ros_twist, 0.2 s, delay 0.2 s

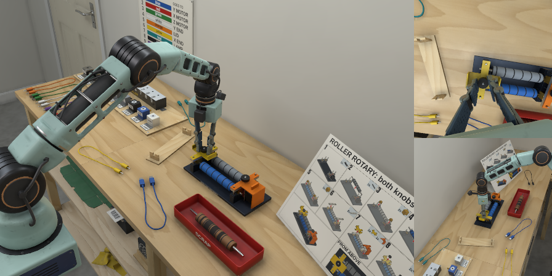R 650 125 93, 0 0 -100, 43 -90 0, 26. Base. Camera -72 -739 888, 54 63 -56, 77 -64 2

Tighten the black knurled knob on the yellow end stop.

twist: {linear: {x: -0.002, y: -0.001, z: 0.000}, angular: {x: 0.00, y: 0.00, z: -2.00}}
gripper: {position: 0.000}
cmd_vel: {linear: {x: 0.000, y: 0.000}, angular: {z: 0.00}}
